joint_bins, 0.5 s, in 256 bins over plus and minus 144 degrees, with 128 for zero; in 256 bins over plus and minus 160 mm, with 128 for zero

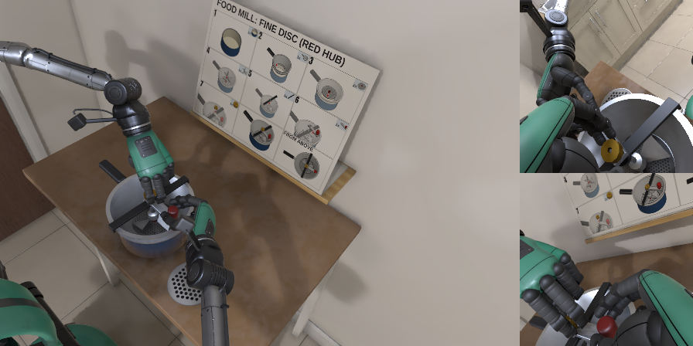R joints 38 73 -52 126 105 -16 34, 427 -70 151, -14 90 -42, 99 16 0, 17, tips 15 30 124, 24 61 125, 7 62 126, -10 41 65, -21 39 59. L joints 106 38 -102 102 123 -57 -50, 426 4 151, -1 1 -100, 24 97 1, 32, tips 15 -23 124, 24 -70 125, 6 -71 125, -10 -41 65, -22 -40 58. Torso joints 238. Base. Camera 152 -478 804, 55 39 -74, 65 -75 10

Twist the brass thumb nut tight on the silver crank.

128 128 128 128 128 128 129 38 128 128 128 128 128 128 128 128 128 128 128 128 128 128 128 145 128 112 142 98 144 190 85 128 128 128 128 128 128 128 128 128 128 129 129 129 129 129 127 128 128 128
